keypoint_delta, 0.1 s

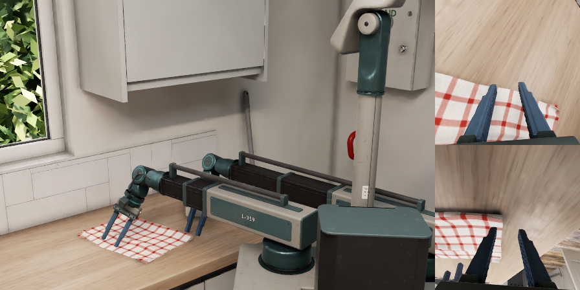R -87 793 1672, -30 87 -38, 77 -1 -64, 37. L -353 790 1600, -48 86 -16, -87 -45 21, 37. Camera 1742, 0 28 96, 100 0 0

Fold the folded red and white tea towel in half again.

R495500503502501499502501500 L527501488509508491510497476
